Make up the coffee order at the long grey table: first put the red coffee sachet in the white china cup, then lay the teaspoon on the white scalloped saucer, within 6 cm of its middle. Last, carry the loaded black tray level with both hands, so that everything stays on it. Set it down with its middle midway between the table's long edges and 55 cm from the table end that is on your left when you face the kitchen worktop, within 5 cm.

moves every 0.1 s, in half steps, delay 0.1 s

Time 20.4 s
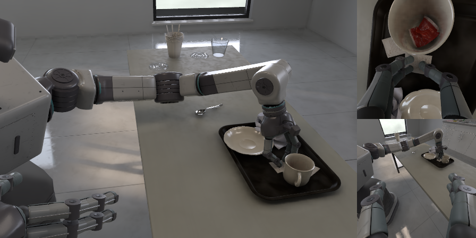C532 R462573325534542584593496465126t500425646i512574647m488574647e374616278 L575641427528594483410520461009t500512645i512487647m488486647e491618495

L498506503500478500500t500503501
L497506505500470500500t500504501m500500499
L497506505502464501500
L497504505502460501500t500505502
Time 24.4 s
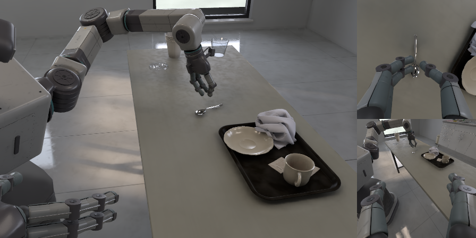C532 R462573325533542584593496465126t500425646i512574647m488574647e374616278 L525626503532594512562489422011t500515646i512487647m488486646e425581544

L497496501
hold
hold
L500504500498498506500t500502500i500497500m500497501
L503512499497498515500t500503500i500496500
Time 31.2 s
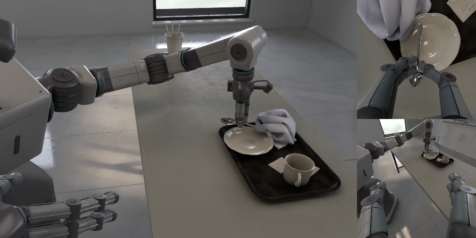C532 R462574325533542584593496465126t500425646i512574647m488574647e374616278 L549628458508600505473507404001t500512646i512493647m488494647e481609515

L514512466505520508500e527494458
L509528479502512504500
L502534489501506503500
L498532496
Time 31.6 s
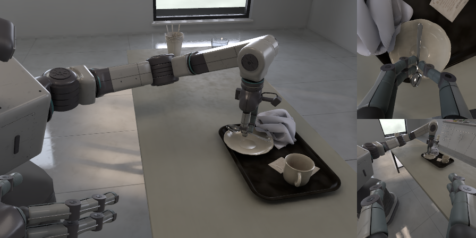C532 R462574325533542584593497465126t500425646i512574647m488574647e374616278 L552633452504600507460508409001t500512646i512493647m488494647e485608508

L498522499
L497508501
hold
hold
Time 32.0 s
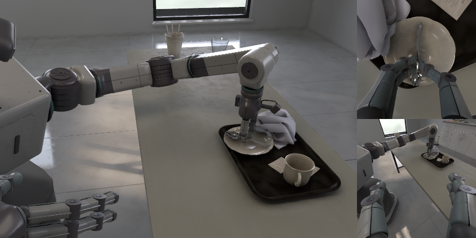C532 R462573325533542584593496465126t500425646i512574647m488574647e374616278 L552637452503600507460508409001t500512646i512493647m488494647e485609509

hold
Lt500497499i500503499m500502500
Lt500501500i500501500m500500501
Li500499500m500499500
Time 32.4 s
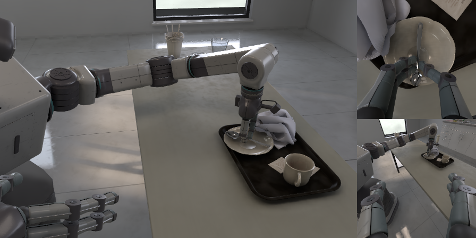C532 R462574325533542584593496465126t500425646i512574647m488574647e374616278 L552637452503600507460508409002t500512646i512493647m488493647e485609509

Lt500502500i500498500m500498499
Lt500502500i500497500m500497499
Lt500503500i500497500m500497500
Lt500508500i500490500m500490500
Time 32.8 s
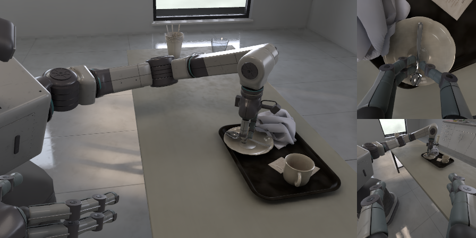C532 R462574325533542584593496465126t500425646i512574647m488574647e374616278 L552637452503600507460508409007t500515646i512490648m488491647e485609509

Lt500506499i500491499m500490499
Lt500503499m500492499
Lm500496500
hold
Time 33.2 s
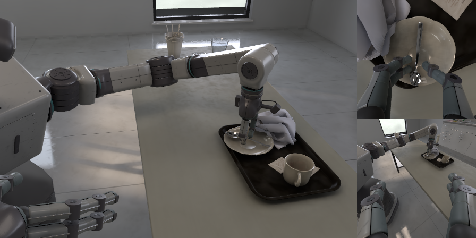C532 R462574325533542584593496465126t500425646i512574647m488574647e374616278 L552637452503600507460508409021t500520645i512482647m488482646e485609509

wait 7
L498488499
L498470499
L497448498500502500500
L494432494501504498500e512464482
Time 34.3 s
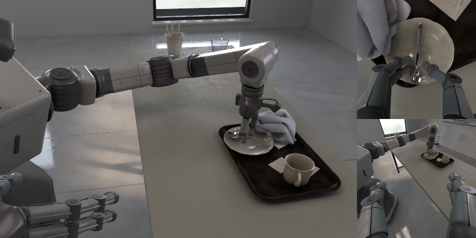C532 R462574325533542584593496465126t500425646i512574647m488574647e374616278 L552634452503600507460508409022t500520645i512481647m488481647e486608507

L494436480499512497500e512456482
L491454459497522493500e511472479
L490478439495532492500
L488490433495536490500
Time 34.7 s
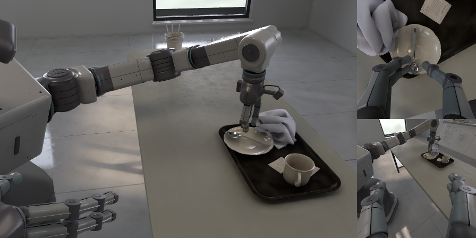C532 R462574325533542584593497465126t500425646i512574647m488574647e374616278 L552623446507600506450508414022t500520645i512481647m488481647e487602504

L488494433497538491500
L488494433497538491500
L490492431497536491500
L490494434497536491500
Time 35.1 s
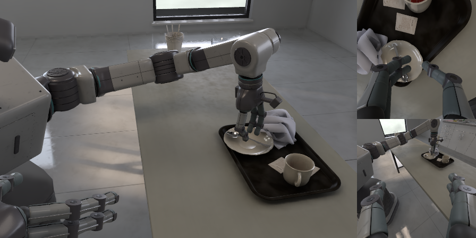C532 R462574325533542584593497465126t500425646i512574647m488574647e374616278 L550623432514599500429510430022t500520645i512481647m488481647e490602500

L488492430498538489500
L488494433499536487500
L488494433499536487500
L490494439499534487500
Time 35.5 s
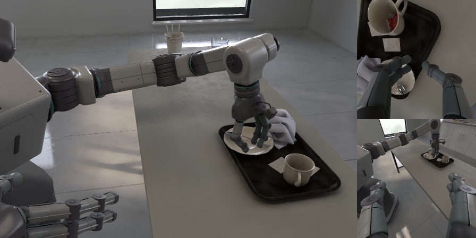C532 R462574325533542584593496465126t500425646i512574647m488574647e374616278 L549622419520598495416515448022t500520645i512481647m488481647e492602496

L490494441500532488500
L490494449499528490500
L493494460500522493500
L494494472499516494500
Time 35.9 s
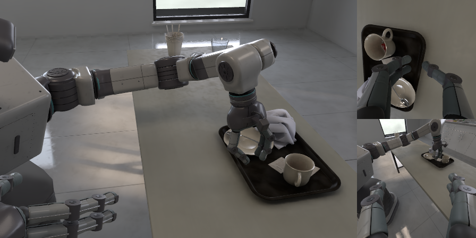C532 R462574325533542584593496465126t500425646i512574647m488574647e374616278 L547621407526596490408522469022t500520645i512481647m488481647e494602491

L495496482500510496500
L497496491499504497500
hold
hold
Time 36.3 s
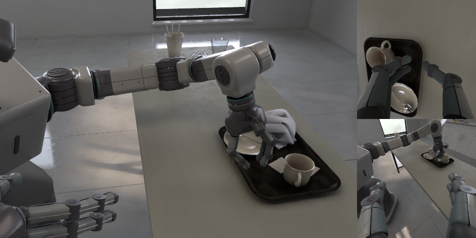C532 R462574325533542584593496465126t500425646i512574647m488574647e374616278 L547621402528595488406525476022t500520645i512481647m488481647e494602488

hold
L497510501500502504500
L498524499500502512500
L501536498501502517500
L502540497501502520500
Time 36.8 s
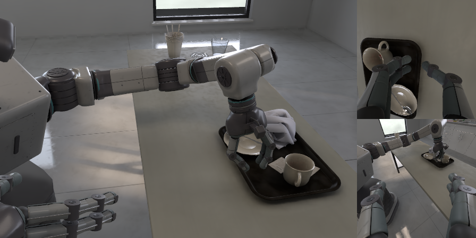C532 R462574325534542584593496465126t500425646i512574647m488574647e374616278 L547624402524596487405521477022t500520645i512481647m488481647e494603488

L501544498501502520500
L500548500501500517500
L498542499
L498536499
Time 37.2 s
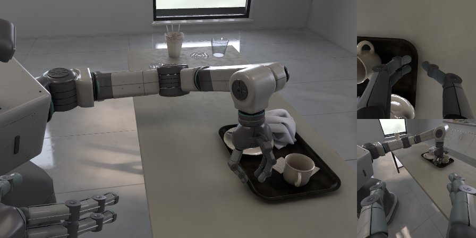C532 R462574325533542584593496465126t500425646i512574647m488574647e374616278 L547635401510599488403507478022t500520645i512481647m488481647e495608486

L497528501
L496522502500502500500
L491508503500504500500
L483500504500506500500e500498504
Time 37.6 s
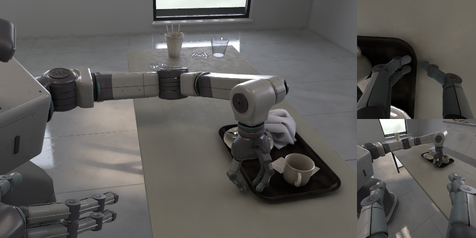C532 R462574325533542584593496465126t500425646i512574647m488574647e374616278 L547641401510599488403507479022t500520645i512481647m488481647e495609487

L475498505500508500500
L470498509500510500500
L465498511500512500500i500501500
L461498513500516500500
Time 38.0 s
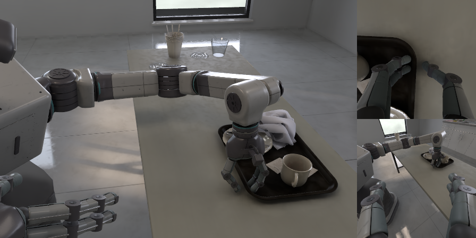C532 R462574325533542584593496465126t500425646i512574647m488574647e374616278 L543641402509599487402507484022t500520645i512481647m488481647e494609490

L457496515500518500500
L453498522500520500500
L449498527499524502500
L446498529499526502500m500502499
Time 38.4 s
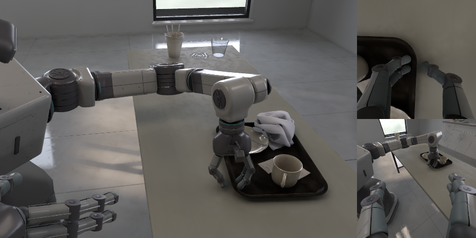C532 R462574325533542584593496465126t500425646i512574647m488574647e374616278 L535641406508599486400508496022t500520645i512481647m488481647e492610496

L446496532500526500500
L448496533502526501500i500502499
L452496533502524501500i500501500
L457498534502522501500m500501500
